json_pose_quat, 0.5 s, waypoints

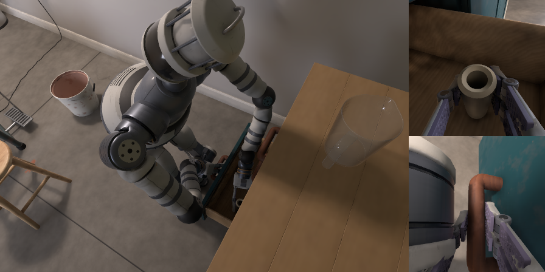R 168 77 54, 29 56 -78, 94 0 35, 23. L 349 -50 68, 28 -78 -56, -94 -34 0, 37. Camera 438 -368 1220, -31 41 -86, 86 50 -6
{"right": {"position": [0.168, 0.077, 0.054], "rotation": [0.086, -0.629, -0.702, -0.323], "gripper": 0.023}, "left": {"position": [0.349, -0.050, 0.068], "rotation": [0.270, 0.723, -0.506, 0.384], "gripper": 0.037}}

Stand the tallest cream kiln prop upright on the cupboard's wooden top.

{"right": {"position": [0.167, 0.078, 0.054], "rotation": [0.088, -0.628, -0.704, -0.320], "gripper": 0.001}, "left": {"position": [0.339, -0.049, 0.099], "rotation": [0.271, 0.723, -0.506, 0.385], "gripper": 0.027}}
